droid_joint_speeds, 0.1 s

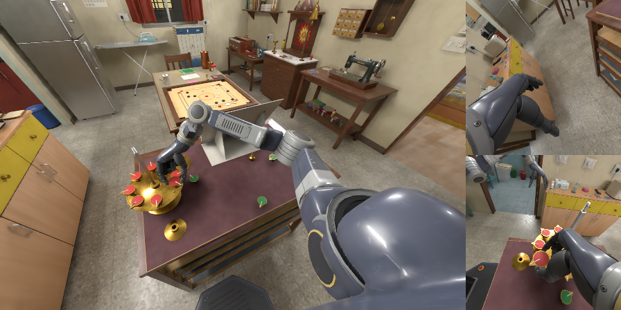R joints 24 77 -72 73 110 -78 -19, 465 15 1022, -43 13 -89, 29 96 0, 22, tips 15 20 124, 15 70 125, 7 45 62, -10 42 56, -22 42 51. L joints 88 60 -52 84 63 -83 -18, 430 556 983, 0 0 -100, -100 -9 0, 96, tips 15 12 123, 21 -106 124, 4 -106 125, -13 -107 122, -28 -104 102. Torso joints 582. Base. Head -25 45. Camera 107 -33 1445, 64 -30 -71, -42 -91 0

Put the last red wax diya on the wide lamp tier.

[-0.68, 0.02, 0.02, -1.09, 0.09, -0.39, -0.95, 0.93, 0.000, 0.000, 0.000, 0.000, 0.000, 0.000, 0.000, 0.000, 0.000, 0.000, 0.000, 0.000, 0.000, 0.000, 0.000, 0.00, -0.01, 0.00, 0.00, 0.00, 0.01, 0.00, 0.00, 0.000, 0.000, 0.000, 0.000, 0.000, 0.000, 0.000, 0.000, 0.000, 0.000, 0.000, 0.000, 0.000, 0.000, 0.000, 0.003, 0.000, 0.000, 0.00, 0.00, 0.00]
